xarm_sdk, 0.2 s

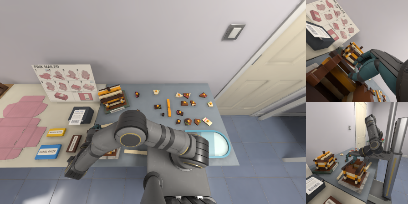R 176 478 144, 45 0 -89, 89 8 45, 27, tips 13 19 105, 18 59 105, 3 59 105. Base. Head 0 58. Camera 7 161 744, 53 0 -85, 0 -100 0
arm.set_servo_cartesian([175.6, 478.5, 143.8, 153.4, 1.9, 94.1])
arm.set_gripper_position(289)
arm.move_thumb(12.8, 19.5, 104.6)
arm.move_index(17.6, 59.5, 105.5)
arm.move_middle(3.4, 59.4, 105.0)
base.move(0.0, 0.0, 0.0)
head.move(0.0, 58.1)

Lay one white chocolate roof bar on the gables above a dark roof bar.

arm.set_servo_cartesian([178.5, 477.9, 170.0, 154.4, 2.3, 99.6])
arm.set_gripper_position(284)
arm.move_thumb(13.0, 19.5, 104.9)
arm.move_index(17.6, 59.3, 105.5)
arm.move_middle(3.4, 60.0, 105.0)
base.move(0.1, 0.0, 0.0)
